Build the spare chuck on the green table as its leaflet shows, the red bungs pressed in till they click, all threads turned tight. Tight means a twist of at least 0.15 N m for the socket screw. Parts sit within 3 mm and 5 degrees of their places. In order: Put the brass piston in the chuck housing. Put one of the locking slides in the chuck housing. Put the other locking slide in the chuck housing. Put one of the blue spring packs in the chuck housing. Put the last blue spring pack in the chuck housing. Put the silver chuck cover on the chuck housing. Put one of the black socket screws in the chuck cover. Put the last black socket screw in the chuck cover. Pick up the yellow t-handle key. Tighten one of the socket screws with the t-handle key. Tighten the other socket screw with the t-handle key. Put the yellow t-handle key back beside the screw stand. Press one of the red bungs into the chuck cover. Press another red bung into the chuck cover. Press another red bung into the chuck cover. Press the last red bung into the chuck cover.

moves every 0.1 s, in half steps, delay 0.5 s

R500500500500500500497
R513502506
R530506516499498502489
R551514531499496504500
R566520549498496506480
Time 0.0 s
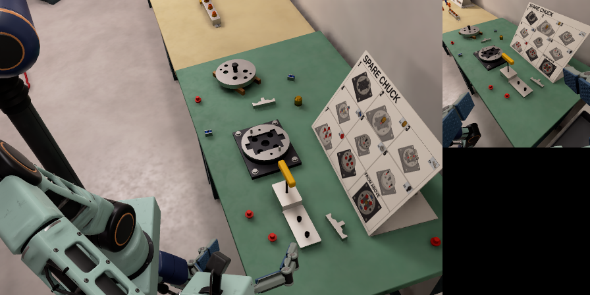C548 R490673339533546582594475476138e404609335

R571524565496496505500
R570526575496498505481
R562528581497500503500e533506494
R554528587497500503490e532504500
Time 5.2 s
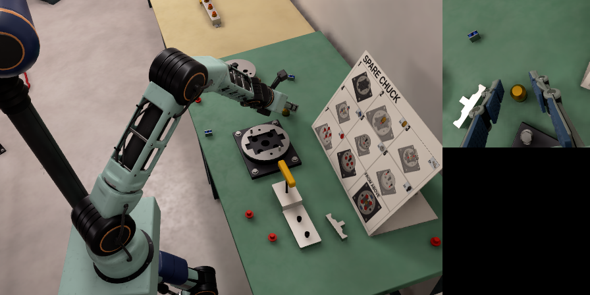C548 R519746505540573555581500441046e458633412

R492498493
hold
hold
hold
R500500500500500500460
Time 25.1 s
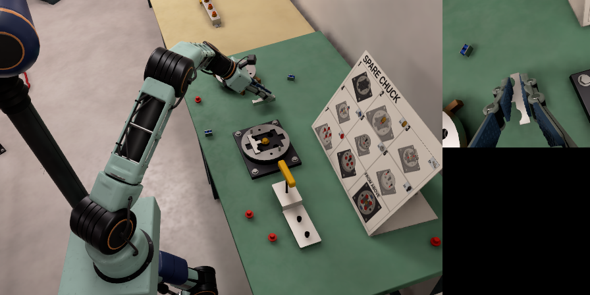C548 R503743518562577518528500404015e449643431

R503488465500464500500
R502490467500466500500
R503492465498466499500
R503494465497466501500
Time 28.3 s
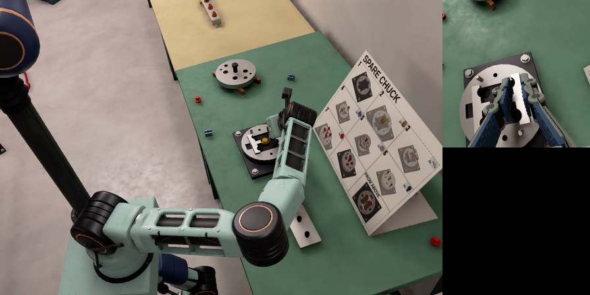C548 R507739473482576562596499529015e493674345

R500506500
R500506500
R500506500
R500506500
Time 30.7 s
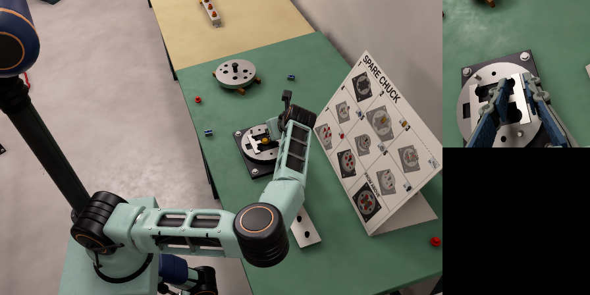C548 R506740473482576562596499529025e494675345

R393498524490510499507
R394504522489510501500
R394506522489508501500
R403514521492508499500
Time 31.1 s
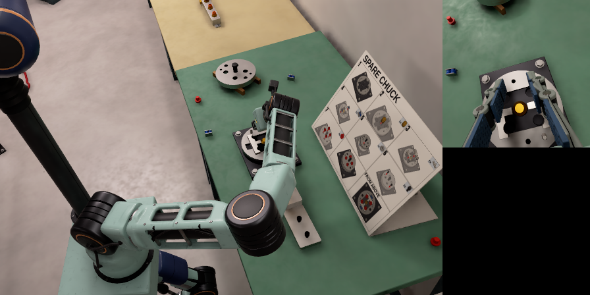C548 R496734475484579560596500526037e491664347

R416524519492508499500
R444528511
R475528505
R494518500
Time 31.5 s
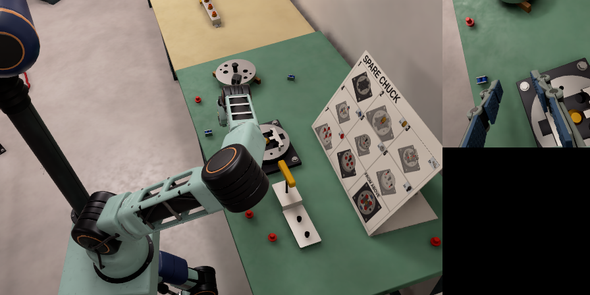C548 R472733479490583554598500519050e483643359

hold
R500502500
hold
R499502502498500499492
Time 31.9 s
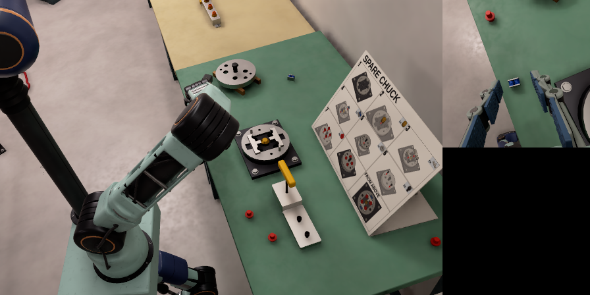C548 R455738483494586550599500514050e473630374

R498506506
R496516511500498500500
R495528515500496500500
R495534515
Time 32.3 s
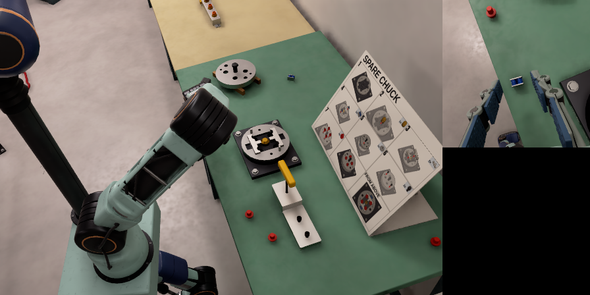C548 R454740483493586550599500514050e473630376

R495530509500498500500
R497522501
hold
hold
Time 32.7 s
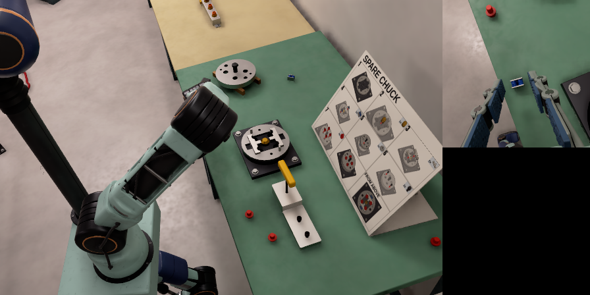C548 R453742484493587549599500514042e473631379

hold
R502502501500500500460
R502502501500500500460
R500500500500500500460
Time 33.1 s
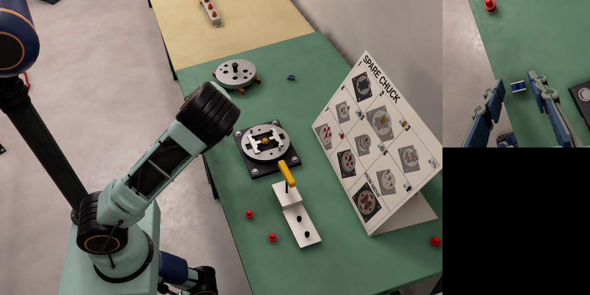C548 R452749486492587549599500516042e474633384

hold
hold
hold
hold
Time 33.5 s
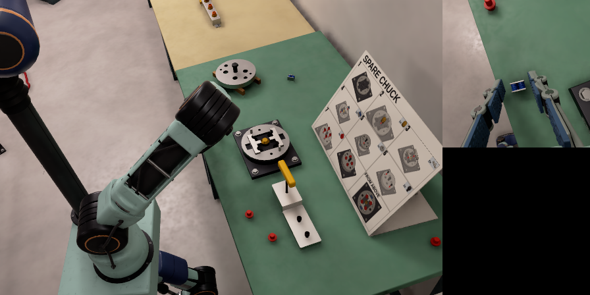C548 R452749486492587549599500516040e474633385

hold
R501484498500504500500
R503468497500508500500
R514464490500520500500
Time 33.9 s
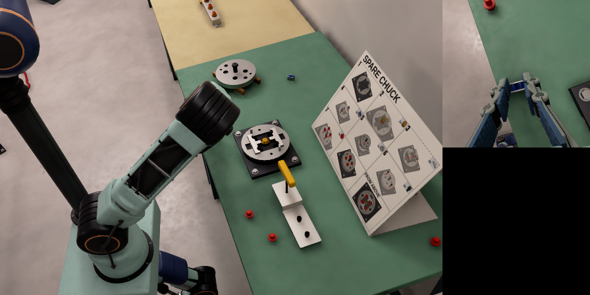C548 R452749486492587549599500516023e474633385

R522468484500530500500
R525476481500534500500
R527482482500534500500
R530486480500534500500
R528486480498534499500
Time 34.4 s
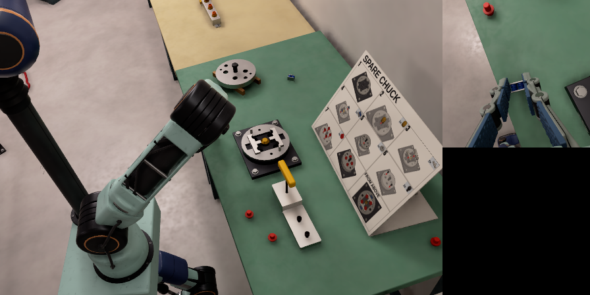C548 R453746486494587549599500513022e472631383

R526488479498536499500
R528488480500536500500
R527488482500536500500
R528490480500536500500
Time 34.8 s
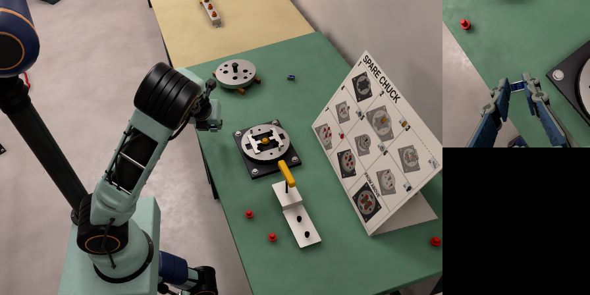C548 R459740482508586550599500485022e458619383

R526492479500536500500
R526492479500536500500
R528492480498534499500
R528492480498536499500
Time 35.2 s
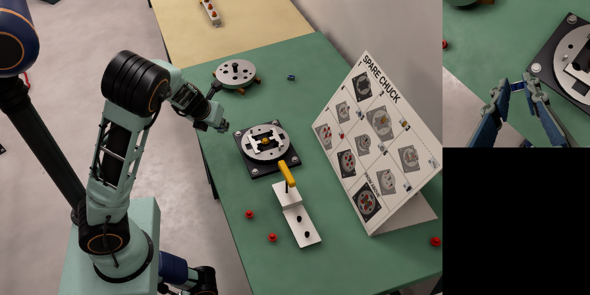C548 R465737478519587546593500462022e446613385

R528494480500536500500
R530494478500536500500
R531496476500534500500
R531500476500534500500
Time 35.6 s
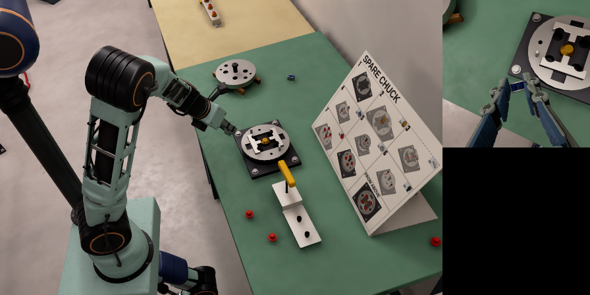C548 R472735473532586539576500436022e440610386

R531504476500536500500
R531512476498534499500
R522520484498524499500
R511524493500514500500
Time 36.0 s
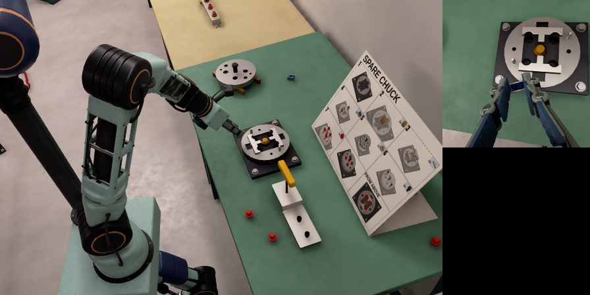C548 R478733468541587528556500417022e439610387

R503514497
hold
R500500500
hold
